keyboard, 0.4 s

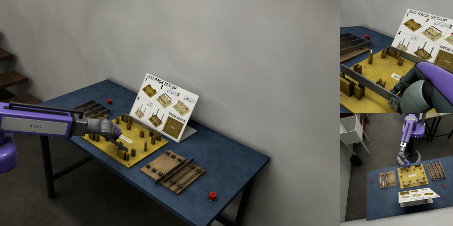R -247 1033 1457, -31 91 29, 53 -9 84, 0, tips 15 42 121, 21 56 121, 3 54 123, -12 53 118, -27 53 107. Base. Camera 1105, 4 50 86, 100 -9 0

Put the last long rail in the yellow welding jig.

> a1 f9 s1 index 0 1 0 ring 0 -1 -1
